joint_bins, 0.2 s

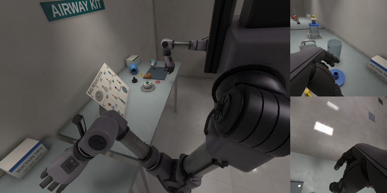R joints 2 69 99 83 -102 -146, 387 -566 125, 43 -6 -90, -81 42 -41, 17, tips 15 25 125, 23 70 126, 5 44 77, -11 40 67, -27 38 59. L joints 15 0 127 -25 -93 76, 518 341 243, 64 -19 -74, -28 -96 0, 96, tips 15 12 123, 26 -105 124, 5 -106 125, -16 -106 122, -40 -102 103. Torso joints 399. Base. Camera 138 433 654, 35 -72 -60, -93 -35 -12

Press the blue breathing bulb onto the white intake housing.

128 128 128 128 128 128 255 129 96 118 131 158 116 128 171 147 125 166 157 124 148 156 128 128 128 128 128 128 255 128 128 128 128 128 128 128 128 128 128 128 128 128 128 128 128 128 128 128
